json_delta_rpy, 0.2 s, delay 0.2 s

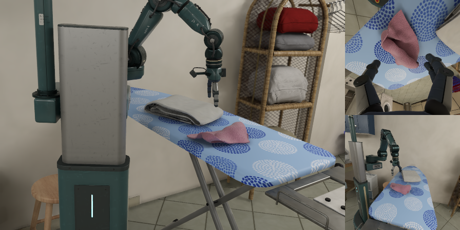R 115 -419 1070, 8 -11 -99, 100 -1 8, 89, tips 0 -52 122, 10 51 123, -10 51 123. Camera -1167 -163 1385, 95 -8 -29, -6 -100 6

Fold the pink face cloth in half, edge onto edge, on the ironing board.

{"arm": {"position": {"x": -17.3, "y": 6.1, "z": -7.0}, "rotation": {"roll": -2.5, "pitch": 1.1, "yaw": 10.9}, "grip": 0.85}}
